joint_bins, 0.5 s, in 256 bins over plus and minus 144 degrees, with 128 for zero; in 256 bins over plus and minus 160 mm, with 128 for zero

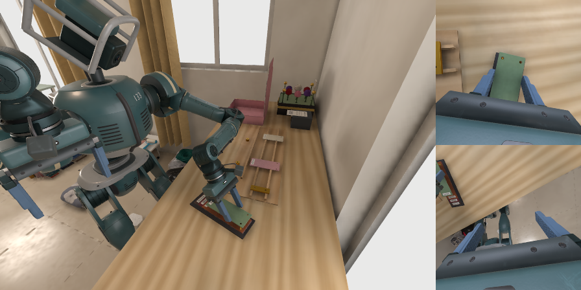R joints 122 61 -85 120 -58 109 -114, 321 -241 304, 0 0 -100, 0 -100 0, 110. L joints 67 27 -79 109 -139 88 74, 496 57 49, 51 -3 -86, -6 -100 0, 57. Torso joints 335. Base. Camera 699 -300 563, -49 68 -54, 82 57 -3

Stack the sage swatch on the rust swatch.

128 128 128 128 128 128 128 255 128 128 128 128 128 128 128 118 128 128 128 128
